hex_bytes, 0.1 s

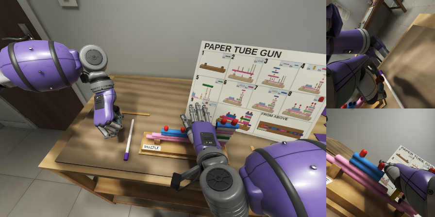R 103 378 236, 4 87 49, 6 -49 87, 29, tips 56 104 74, 27 143 97, 5 153 102, -18 145 98. L -145 359 252, 38 92 3, 12 -8 99, 7, tips 17 -31 106, 18 -61 108, 7 -45 63, -10 -43 56. Base. Head 28 46. Camera 432, 0 72 70, 100 0 0

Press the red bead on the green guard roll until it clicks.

81481974383A7EF816B05800800800800800800800800800800800800800800800800800800FFF800800800800800800800800800800800800800800800800800
